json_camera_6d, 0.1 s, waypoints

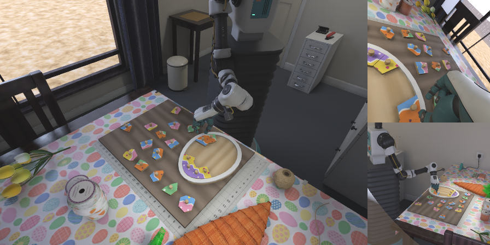R 78 38 922, -2 74 68, -100 -8 6, 12, tips 15 28 124, 15 66 126, 7 44 74, -10 40 66, -22 39 59. Base. Camera 723, 0 -74 -67
{"arm": {"position": [0.078, 0.038, 0.922], "rotation": [-0.094, 0.673, -0.734, -0.995, -0.075, 0.058], "gripper": 0.012, "thumb": [0.015, 0.028, 0.124], "index": [0.015, 0.066, 0.126], "middle": [0.007, 0.044, 0.074], "ring": [-0.010, 0.040, 0.066], "little": [-0.022, 0.039, 0.059]}, "base": [0.000, 0.000, 0.000]}

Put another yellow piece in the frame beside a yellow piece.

{"arm": {"position": [0.065, 0.015, 0.934], "rotation": [-0.110, 0.670, -0.734, -0.994, -0.084, 0.071], "gripper": 0.012, "thumb": [0.015, 0.029, 0.124], "index": [0.015, 0.066, 0.126], "middle": [0.007, 0.044, 0.075], "ring": [-0.010, 0.040, 0.065], "little": [-0.022, 0.039, 0.059]}, "base": [0.000, 0.000, 0.001]}
